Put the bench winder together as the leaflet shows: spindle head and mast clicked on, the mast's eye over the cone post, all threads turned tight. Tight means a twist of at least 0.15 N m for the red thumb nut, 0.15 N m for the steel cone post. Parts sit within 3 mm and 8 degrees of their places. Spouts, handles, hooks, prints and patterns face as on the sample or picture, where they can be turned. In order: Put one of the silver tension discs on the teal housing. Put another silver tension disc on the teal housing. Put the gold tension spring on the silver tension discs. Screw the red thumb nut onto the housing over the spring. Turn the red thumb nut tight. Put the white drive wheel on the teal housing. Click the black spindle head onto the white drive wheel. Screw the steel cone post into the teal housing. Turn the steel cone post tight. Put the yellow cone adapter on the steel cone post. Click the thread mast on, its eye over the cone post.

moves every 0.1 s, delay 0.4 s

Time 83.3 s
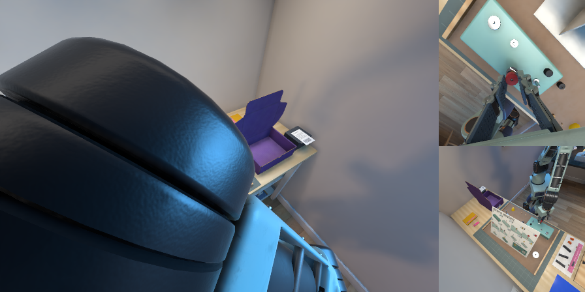C549 R437645293499600500506500600024e490516255

R502500501501517499500
R502500501500513500500
R502500501500505500500
hold
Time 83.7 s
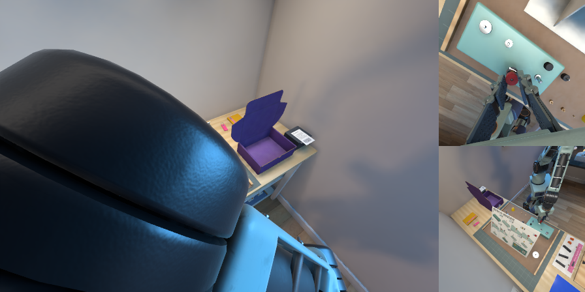C549 R437645293499600500516500599024e489516254

hold
R500500500500500500500
hold
hold
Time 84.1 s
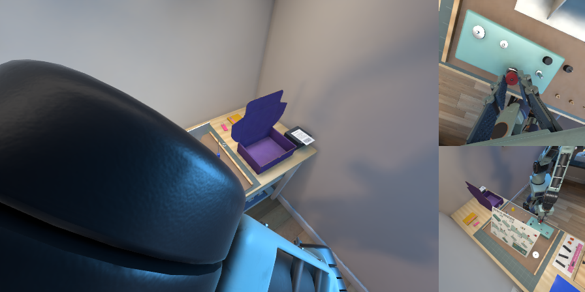C549 R437645293499600500532500595024e489516252

hold
R500500500500500500513
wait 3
R500500500500493499500
R501500501500477499500
